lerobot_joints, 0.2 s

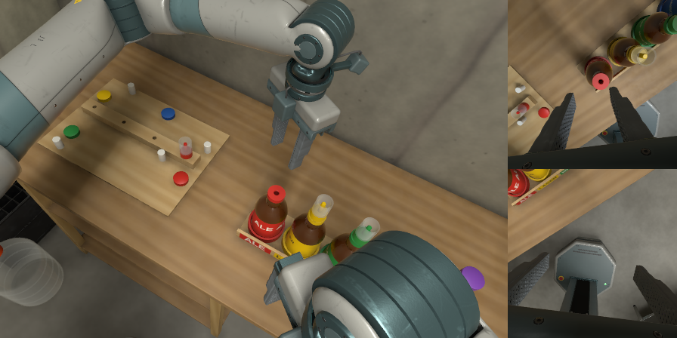R joints 104 18 -80 117 -71 97 -78, 442 -3 387, 0 0 -100, 0 -100 0, 128. L joints 92 52 -78 105 94 -102 62, 588 317 320, 1 0 -100, 16 -99 0, 52. Torso joints 795. Base. Camera 334 -6 848, 28 48 -83, 92 -37 10
{"right_j1.pos": 104.2, "right_j2.pos": 17.5, "right_j3.pos": -79.6, "right_j4.pos": 116.9, "right_j5.pos": -71.3, "right_j6.pos": 96.6, "right_j7.pos": -78.3, "right_grip.pos": 100, "left_j1.pos": 91.5, "left_j2.pos": 52.1, "left_j3.pos": -77.9, "left_j4.pos": 104.8, "left_j5.pos": 93.7, "left_j6.pos": -102.4, "left_j7.pos": 62.2, "left_grip.pos": 41, "t1.pos": 795.4, "forward.pos": 0.0, "left.pos": 0.0, "turn_left.pos": 0.0}

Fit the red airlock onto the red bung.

{"right_j1.pos": 104.2, "right_j2.pos": 17.5, "right_j3.pos": -79.6, "right_j4.pos": 117.0, "right_j5.pos": -71.3, "right_j6.pos": 96.6, "right_j7.pos": -78.3, "right_grip.pos": 100, "left_j1.pos": 88.3, "left_j2.pos": 60.5, "left_j3.pos": -77.7, "left_j4.pos": 109.3, "left_j5.pos": 92.3, "left_j6.pos": -100.4, "left_j7.pos": 58.0, "left_grip.pos": 41, "t1.pos": 795.4, "forward.pos": -0.2, "left.pos": 0.0, "turn_left.pos": 0.0}
